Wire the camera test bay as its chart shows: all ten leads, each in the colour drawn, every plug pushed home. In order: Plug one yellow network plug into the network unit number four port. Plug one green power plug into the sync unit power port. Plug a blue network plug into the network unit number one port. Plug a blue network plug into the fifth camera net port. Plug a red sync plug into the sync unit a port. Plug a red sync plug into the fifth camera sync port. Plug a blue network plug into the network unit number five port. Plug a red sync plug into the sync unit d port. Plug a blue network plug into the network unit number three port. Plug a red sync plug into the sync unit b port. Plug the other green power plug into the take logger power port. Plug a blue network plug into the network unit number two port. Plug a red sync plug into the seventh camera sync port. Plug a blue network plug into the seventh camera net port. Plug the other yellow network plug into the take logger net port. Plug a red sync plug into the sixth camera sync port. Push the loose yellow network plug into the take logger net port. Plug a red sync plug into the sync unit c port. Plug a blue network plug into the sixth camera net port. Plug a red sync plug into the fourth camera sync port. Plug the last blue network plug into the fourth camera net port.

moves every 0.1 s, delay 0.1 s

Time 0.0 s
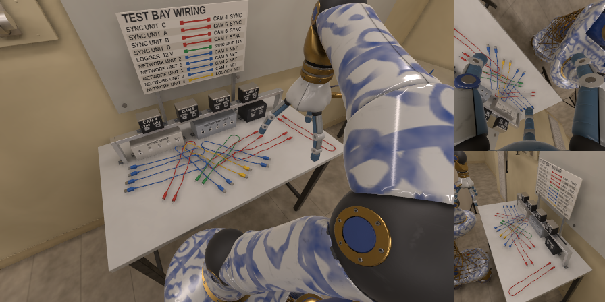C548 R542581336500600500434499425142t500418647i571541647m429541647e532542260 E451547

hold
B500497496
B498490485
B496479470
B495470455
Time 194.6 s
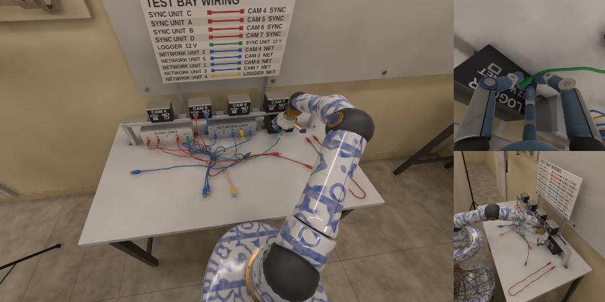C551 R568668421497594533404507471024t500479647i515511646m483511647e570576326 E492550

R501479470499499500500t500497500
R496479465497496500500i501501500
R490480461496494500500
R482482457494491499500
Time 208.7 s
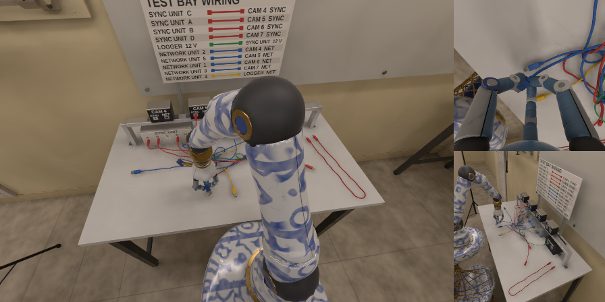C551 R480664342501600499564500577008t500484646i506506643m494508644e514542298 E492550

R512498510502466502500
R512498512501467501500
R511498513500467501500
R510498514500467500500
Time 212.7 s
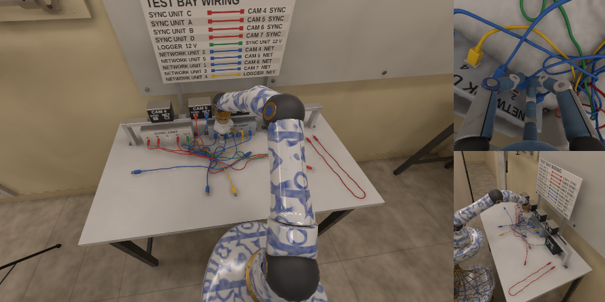C551 R497669411503598520405508471008t500483647i506506643m494508645e531573336 E492550

R500499503510499501500e503489493
R500498501508499501500
R500499501t500518491i486489490m516487488
Rt500520489i484488487m518485485
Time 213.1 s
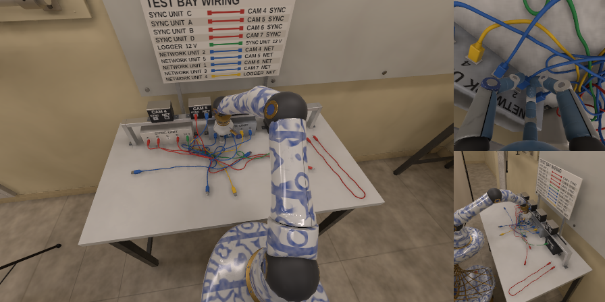C551 R496669412502596529405510471008t500483647i506506643m494508645e532570334 E492550

Rt500522487i481487485m520484483
Rt500523487i480487484m521484482
R499500503t500524487i480486484
R499500505m522483481
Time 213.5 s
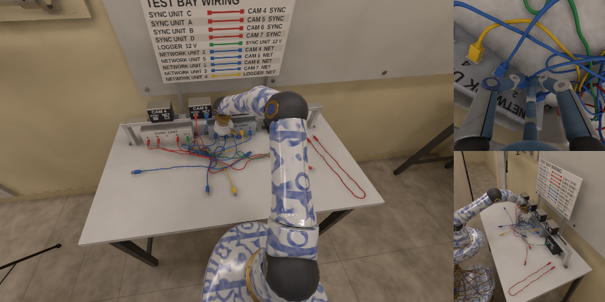C551 R497669412501596529405510471007t500483646i506506643m494508644e532570334 E492550

R499500506
R499500506
R499500507
R499500508
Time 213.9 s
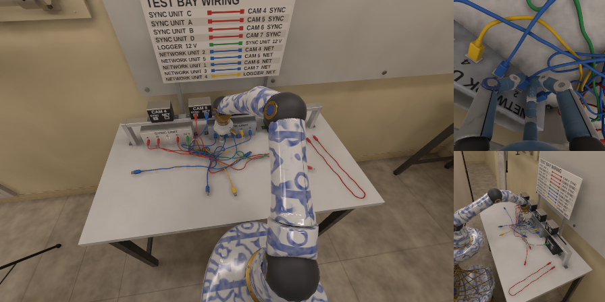C551 R496670414502596529405510471007t500484646i507506643m495508644e532572335 E492550

R499500508
R498499508
hold
R499500505
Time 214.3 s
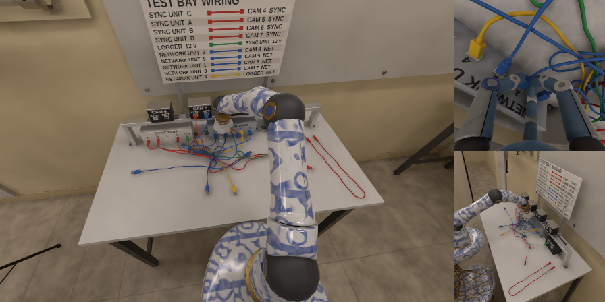C551 R496670415501596529405510471007t500484646i507506643m496508644e531572336 E492550

R499500505
hold
hold
R500500501
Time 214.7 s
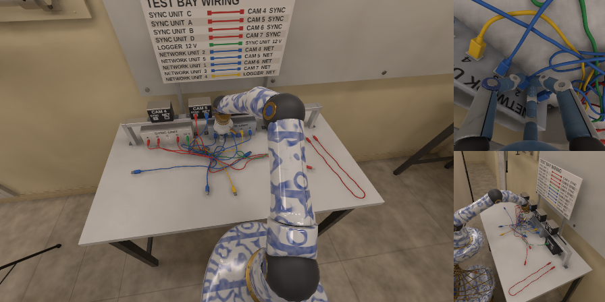C551 R496670415501596530405510471007t500484646i507506643m496508644e532572336 E492550

R501500498
R502500498
hold
Rt500522488i481487486m519484484
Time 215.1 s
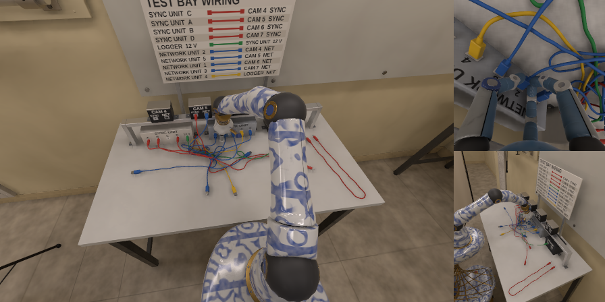C551 R497670414501595530405510471007t500484646i506506643m495508644e532571335 E492550

Rt500524486i479486483m521482481
Rt500523487i480486484m521484482
Rt500517491i486490490m514488488
Rt500505497i501498499m499497498
Rt500496500i511504503m488503502
Rt500495500i513505503m487503502
R501499500t500495500i514505504m486503502
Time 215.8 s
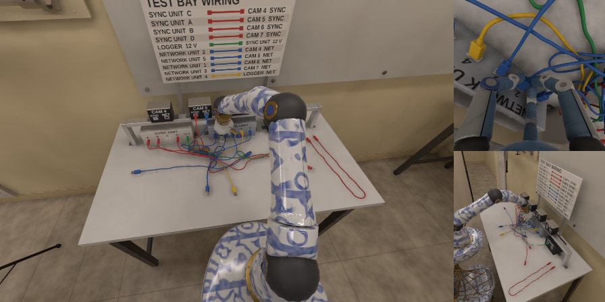C551 R497670414501596530405510471014t500481646i510508644m491510645e532571335 E492550

Ri511503503m488502502
Rt500499500m489500501
Rm489499502
R499499501t500501500m488499502
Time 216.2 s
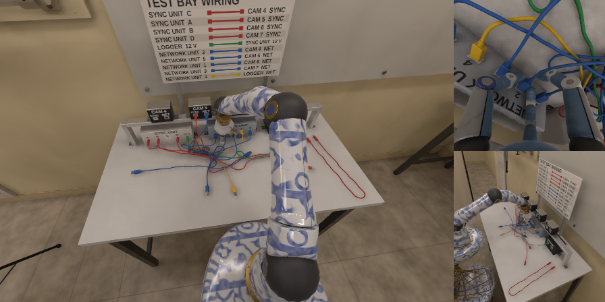C551 R497670414501595530405511470029t500478646i522512648m485512646e532571335 E492550

R499497498i501500500m488499502
R501490489
R503482479t500498500i502501499m489500501
R507477470499503500500m497501500
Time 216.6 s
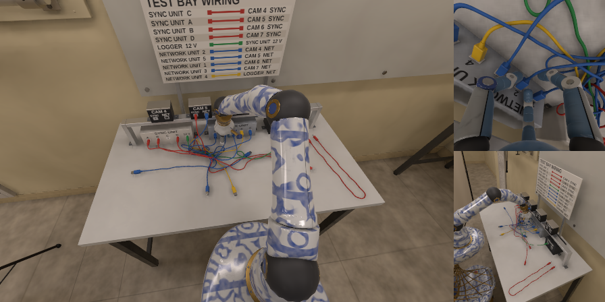C551 R497666409501595530405511471035t500478646i522512647m473511647e533566331 E492550

R511477464499505500500i501500499m504501499
R517480458498509500500i498499500m507501499
R524484454498513500500
R533488453497519501500
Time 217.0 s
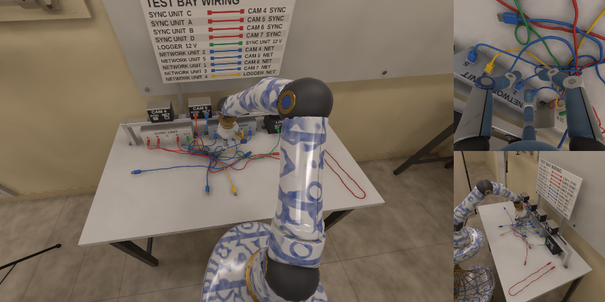C551 R504658393505595529402510482033t500476646i522512647m478512647e535552317 E492550

R540491453497524501500
R545493456497528501500
R547494459497530501500
R549496464496531501500
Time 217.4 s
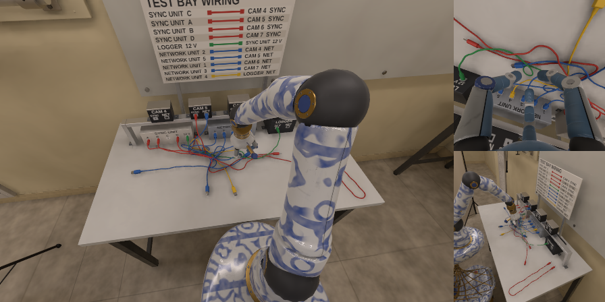C551 R519655376512596525401508514032t500476646i521512647m479512646e536543305 E492550

R550496469497533501500
R551497474497533502500
R551498479497534502500
R551499485498534502500
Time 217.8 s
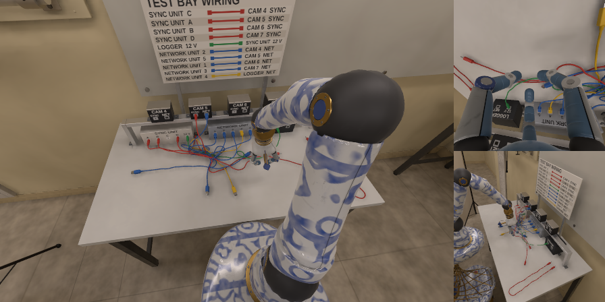C551 R543654362518597513421506561032t500476646i521512647m479512646e538538294 E492550

R549499491499533502500
R549500495499533502500
R548502501499533502500
R547503507499533502500e520511517
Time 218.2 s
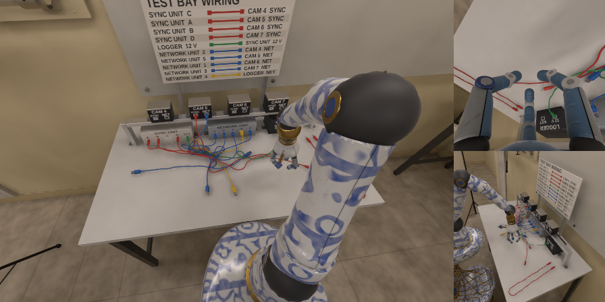C551 R563654359518598503459505591032t500476646i521512647m479512646e543540296 E492550

R547503512500533502500e522514520
R547505519501533501500e522518525
R544507526501532501500
R539511529501529501500
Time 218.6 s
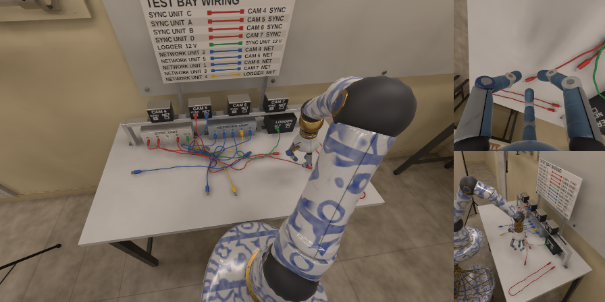C551 R582656366515599495505505600032t500476646i521512647m479512646e553547306 E492550

R534515528502525501500
R525518523502518500500
R517519516501512500500
R509516508
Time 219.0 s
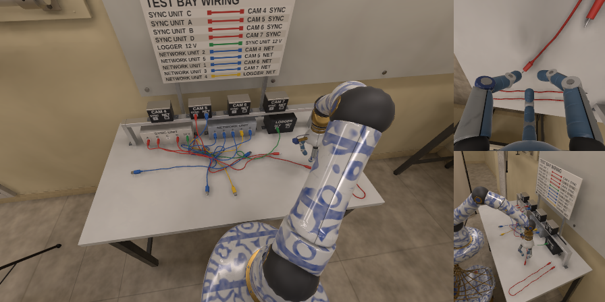C551 R592662375511599492531504595032t500476646i521512647m479512646e558556315 E492550

R504512503
R500506500501500499500
R499502500
hold
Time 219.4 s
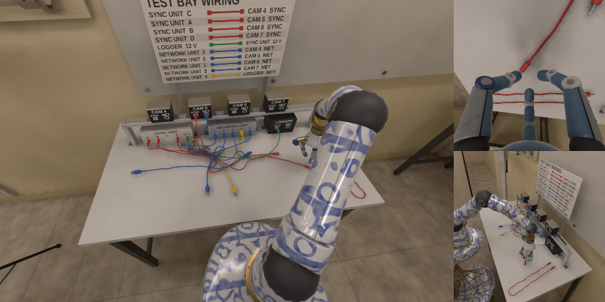C551 R594666376512599492535503594032t500476646i521512647m479512646e560560319 E492550

hold
hold
hold
R499500500
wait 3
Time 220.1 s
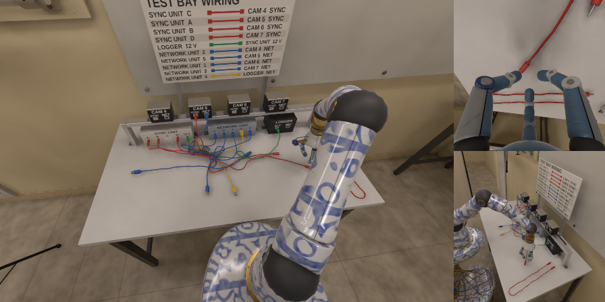C551 R594666376512599492534503594032t500476646i521512647m479512646e560560319 E492550

R500510498500496500500
R500520496500493500500
R500523496501492500500
R500519496501494501500
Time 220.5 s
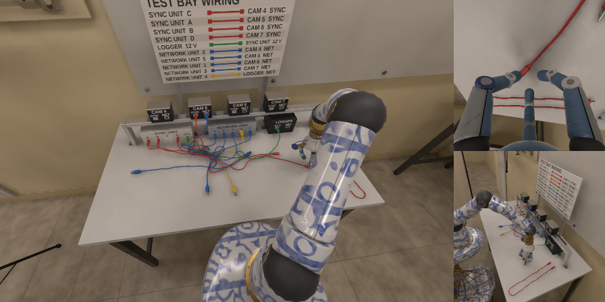C551 R594671375512599493528503596032t500476646i521512647m479512646e561561319 E492550

R500515497
R501511498500499500500
R501508499
R501505499t500502500i497499500m502499500
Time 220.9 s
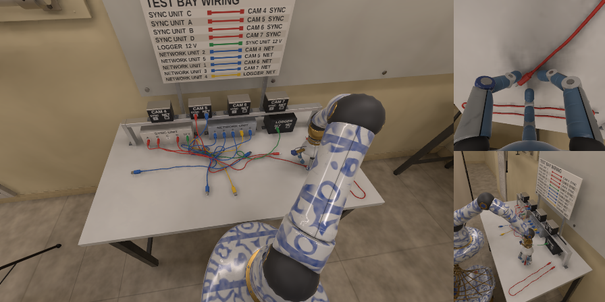C551 R594678374512599494524503597032t500476646i521512647m479512646e563563321 E492550

R501503500t500504500i495498500m504498500
R500503500t500504500m504498500
R500503500t500504500i496498500m504498500
R500504500t500504500i497498500m504497500
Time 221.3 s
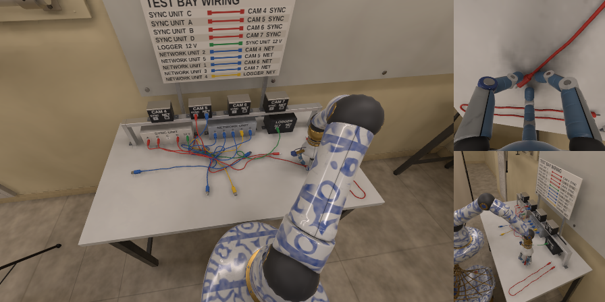C551 R594679375512599494524503597022t500481646i515509646m483510647e563564321 E492550

R501504499t500504500i497498501m504497500
R501505499t500504500m504497500
Rt500499500i499499502m504498500
Ri498499501m500500499
